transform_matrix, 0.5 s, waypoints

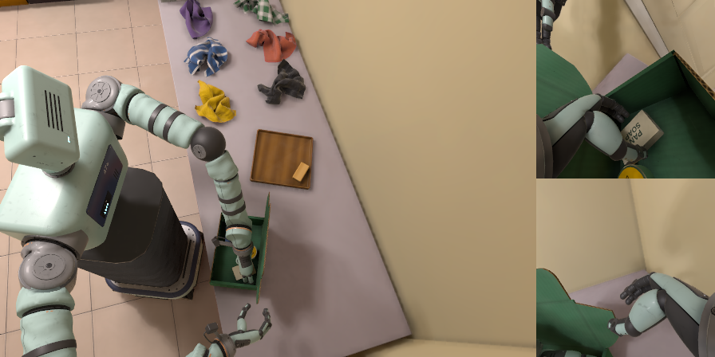R 518 -253 203, 17 85 -50, 98 -19 0, 36, tips 13 15 104, 18 64 105, 3 64 105. L 471 -125 35, 0 0 -100, -44 90 0, 54, tips 13 -6 105, 18 -73 105, 4 -72 105. Base. Camera 456 -299 1180, 5 42 -91, 99 10 10
right matrix: 0.096 0.981 0.169 0.518 0.493 -0.195 0.848 -0.253 0.865 0.002 -0.502 0.203; gripper: 0.036; thumb: 0.013 0.015 0.104; index: 0.018 0.064 0.105; middle: 0.003 0.064 0.105
left matrix: -0.896 -0.444 0.002 0.471 -0.444 0.896 0.002 -0.125 -0.003 0.001 -1.000 0.035; gripper: 0.054; thumb: 0.013 -0.006 0.105; index: 0.018 -0.073 0.105; middle: 0.004 -0.072 0.105
base: 0.000 0.000 0.000

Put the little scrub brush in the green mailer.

right matrix: 0.096 0.981 0.170 0.518 0.494 -0.195 0.847 -0.254 0.864 0.002 -0.503 0.203; gripper: 0.037; middle: 0.003 0.065 0.105
left matrix: -0.887 -0.461 0.002 0.470 -0.461 0.887 0.003 -0.112 -0.004 0.002 -1.000 0.102; middle: 0.004 -0.073 0.105
